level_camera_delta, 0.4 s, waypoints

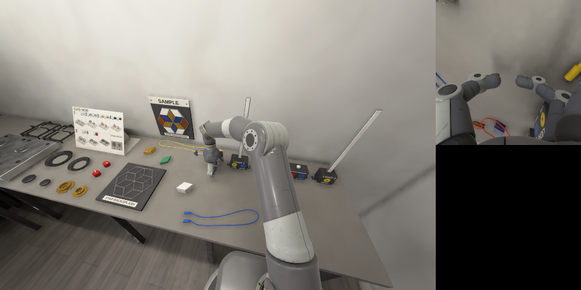R -23 713 547, 9 97 -25, 20 22 95, 24, tips 0 -25 158, 30 125 156, 0 22 160, -30 124 157. Base. Camera 752, 0 66 75, 100 0 0

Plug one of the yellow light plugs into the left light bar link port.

R499468516505481501500t500500500m500501500r500499500
